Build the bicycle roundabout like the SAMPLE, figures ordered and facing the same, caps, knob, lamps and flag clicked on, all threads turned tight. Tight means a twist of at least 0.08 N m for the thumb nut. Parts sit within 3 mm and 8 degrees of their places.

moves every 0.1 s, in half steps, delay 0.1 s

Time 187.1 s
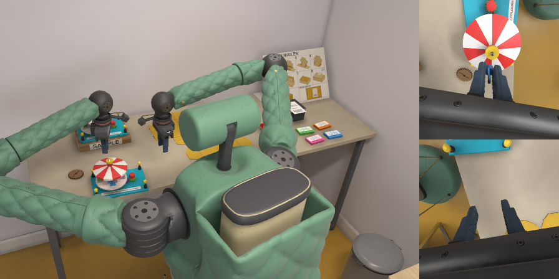C535 R467754590500600500453500588040e580678640 L413744568499600500509500400012e337706470

L506522496
L501512496
L503502499
hold
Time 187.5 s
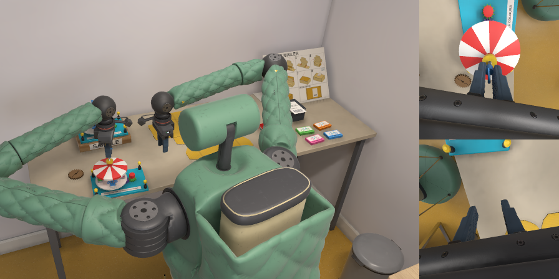C535 R467754590500600500453500588040e580678640 L416749567500600500508500400012e337709470

hold
hold
L501500498
L501502496
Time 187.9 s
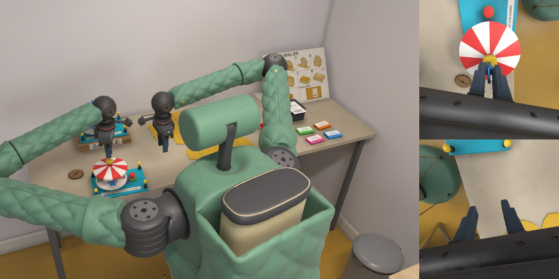C535 R467753590500600500453500588040e580678640 L416749568500600500508500400012e337709470

L501506496500502500500
L501508496
L501508498
L501508498
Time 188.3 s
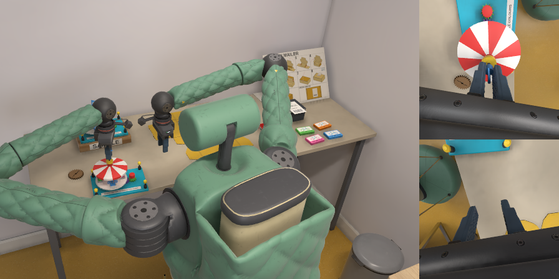C535 R467753590500600500453500588040e580678640 L416751567501600500507500400012e337710470

L503508499
L503508499
L503508499
L501508498
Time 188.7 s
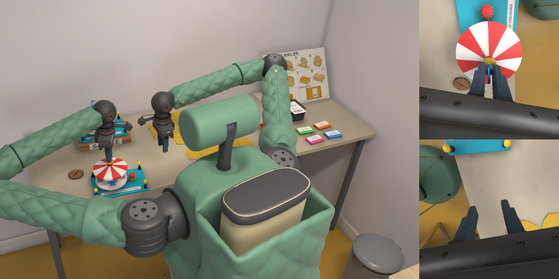C535 R467753590500600500453500588040e580678640 L416754567500600500507500400012e337711470

L501512498
L501516498
L501522498
L500498500500500500500
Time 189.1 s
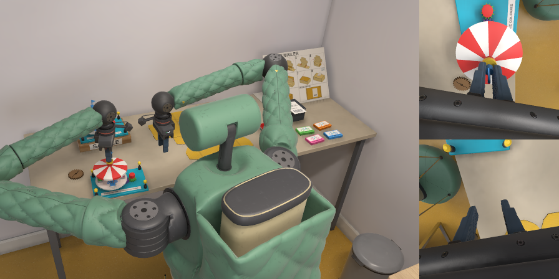C535 R467753589500600500453500588040e580678640 L416754567500600500507500400012e337712470

hold
hold
hold
hold
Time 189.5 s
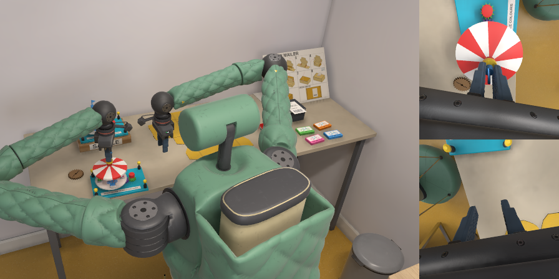C535 R466754590500600500453500588040e580678640 L415754567500600500507500400012e337712470

hold
hold
L503496499500500500511
hold
hold
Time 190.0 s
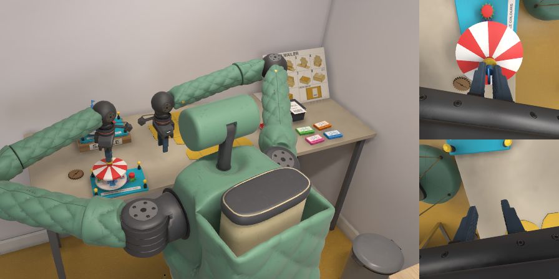C535 R467753590500600500453500588040e580678640 L416754567500600500507500400018e337712470

L503496499
L503490499
L501480498
L489474494499498502500
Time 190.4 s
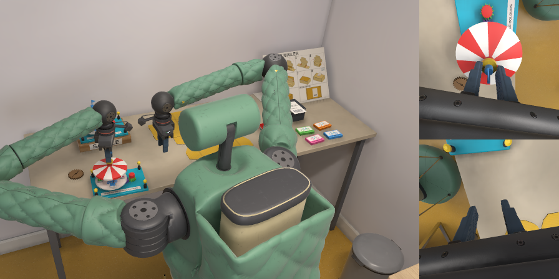C535 R467753590500600500453500588040e580678640 L416753567500600500507500400023e337711470

L470472484499496502500
L448478474500494500504
L426490463500492500500
L415502459500490500513e490508419
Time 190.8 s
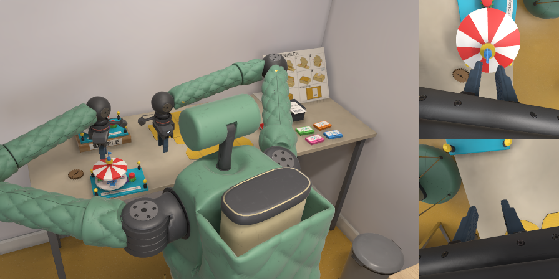C535 R467753590500600500453500588040e580678640 L409748564500600500510500400023e336710463

L411508460500488500500e493508418
L411508460500486500503e496506419
L411508458499486502500e499506425
L415506459499488502500e501506430
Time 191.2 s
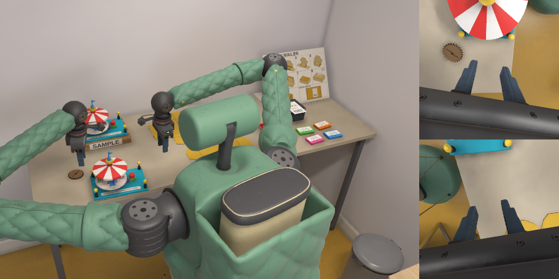C535 R466753589500600500453500588040e580678640 L390750556500600500518500402039e334710444

L418506462500488500500
L431506467500492500500
L442504472499494502500
L460504481499496502500
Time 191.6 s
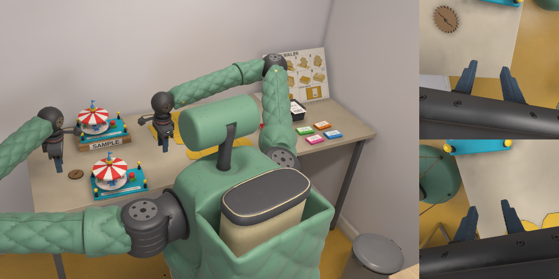C535 R466753589500600500453500588040e580678640 L371752547500600500526500404039e335711428

L475502488
L488498493
hold
hold
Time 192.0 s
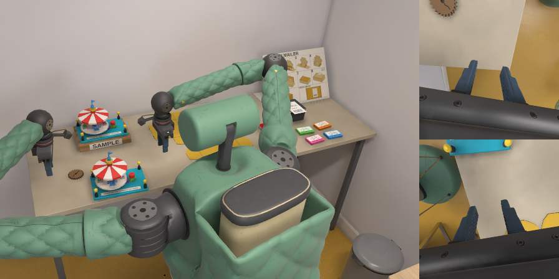C535 R467753590500600500453500588040e580678640 L365753544500600500528500404039e335712423

hold
L503496499500498500500
hold
hold
hold
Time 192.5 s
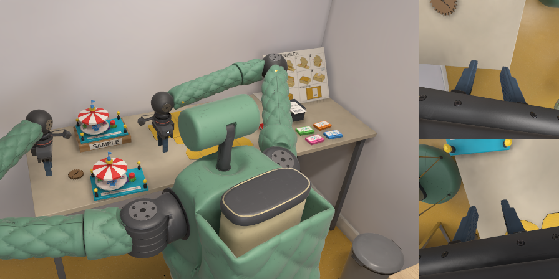C535 R466753589500600500453500588040e580678640 L364753544500600499529500404039e335712422

hold
hold
hold
hold
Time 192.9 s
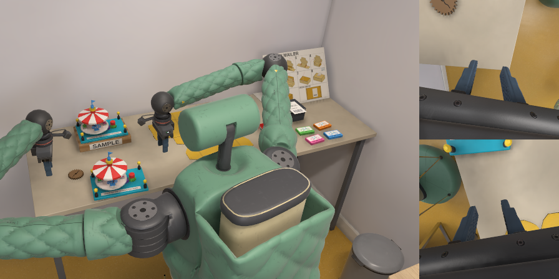C535 R466753590500600500453500588040e580678640 L364753544500600499529500404039e335712422

hold
hold
hold
hold
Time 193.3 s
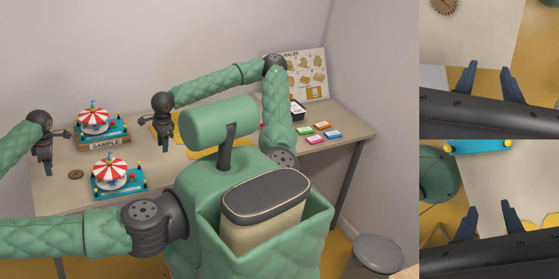C535 R466753590500600500453500588040e580678640 L364753544500600499529500404039e335712422

done
